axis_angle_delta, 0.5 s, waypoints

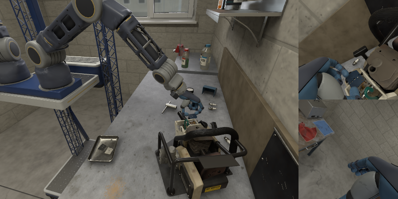R 538 107 555, 0 0 -100, 100 0 0, 81, tips 13 -10 103, 18 89 104, 3 90 105, -11 90 102. L 228 794 175, 16 7 -99, 40 -92 0, 16, tips 14 -20 90, 14 -59 91, 5 -37 56, -8 -35 51. Camera 772 761 566, -83 -22 -51, -25 97 -2

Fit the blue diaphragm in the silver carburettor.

right position: 0.0 0.0 0.0
left position: -0.2 0.4 -3.0; rotation: -0.18 0.10 0.98 0.8; gripper: 1.3; thumb: 0.0 -0.2 -0.1; index: 0.0 0.2 -0.1; middle: 0.0 0.0 0.0; ring: 0.0 0.0 0.0
